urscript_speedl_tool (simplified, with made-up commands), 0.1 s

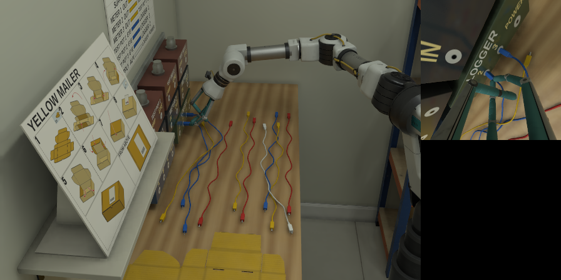R -114 973 1695, -59 80 8, 80 60 -11, 44, tips 0 53 154, -1 14 196, -13 13 200. Base. Camera 1038, -2 53 85, 100 3 0

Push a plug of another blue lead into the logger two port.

speedl(in_tool([0.003, 0.054, -0.008, 0.00, 0.00, 0.00]), a=5)
rq_move(193)
set_thumb([0.000, 0.000, 0.000])
set_index([0.000, 0.000, 0.000])
set_middle([0.000, 0.000, 0.000])
set_base([0.000, 0.000, 0.00])
